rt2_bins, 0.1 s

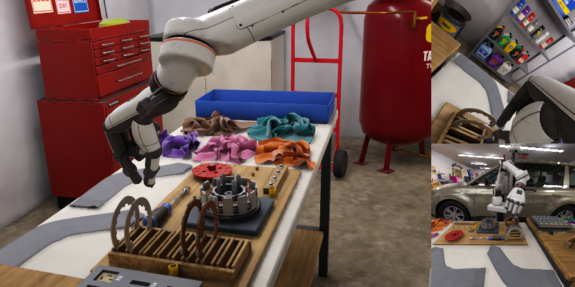R 673 355 170, 7 -18 -98, 99 15 4, 0, tips 22 51 177, 23 81 178, 9 62 106, -14 57 94, -30 56 85. Base. Camera 11 933 506, 61 -74 -30, -78 -63 -4

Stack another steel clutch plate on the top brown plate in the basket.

0 128 134 120 124 124 136 255 128 128 128 128 128 128 128 128 128 128 128 128 128 128 128 128 128 128
